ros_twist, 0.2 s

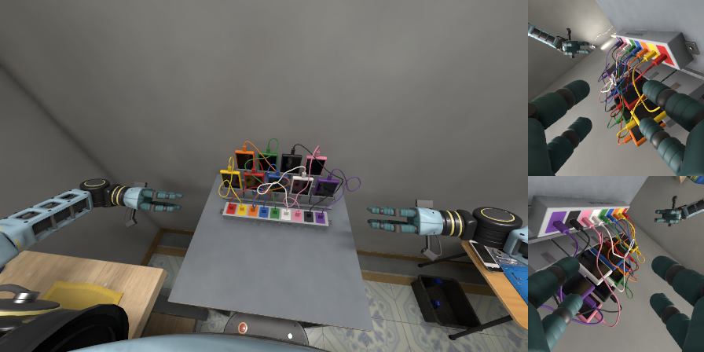R 409 -263 184, 19 92 -34, -56 39 73, 58, tips 19 -37 131, 19 37 131, -19 39 131, -19 -39 131. L 404 331 151, 11 -97 -21, 58 24 -78, 42, tips 19 29 131, 19 -29 131, -19 -30 131, -19 29 131. Base. Camera 131 10 623, 66 8 -75, 13 -99 0

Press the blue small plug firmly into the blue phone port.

right_twist: {linear: {x: 0.001, y: 0.055, z: 0.026}, angular: {x: -0.18, y: 0.03, z: -0.15}}
right_gripper: {position: 0.037}
right_thumb: {thumb_x: 0.000, thumb_y: 0.038, thumb_z: 0.000}
right_index: {index_x: 0.000, index_y: -0.033, index_z: 0.000}
right_middle: {middle_x: 0.000, middle_y: -0.035, middle_z: 0.000}
right_ring: {ring_x: 0.000, ring_y: 0.035, ring_z: 0.000}
left_twist: {linear: {x: 0.000, y: 0.000, z: 0.000}, angular: {x: 0.00, y: 0.00, z: 0.00}}
left_gripper: {position: 0.043}
left_thumb: {thumb_x: 0.000, thumb_y: 0.000, thumb_z: 0.000}
left_index: {index_x: 0.000, index_y: 0.000, index_z: 0.000}
left_middle: {middle_x: 0.000, middle_y: 0.000, middle_z: 0.000}
left_ring: {ring_x: 0.000, ring_y: 0.000, ring_z: 0.000}
cmd_vel: {linear: {x: 0.000, y: 0.000}, angular: {z: 0.00}}
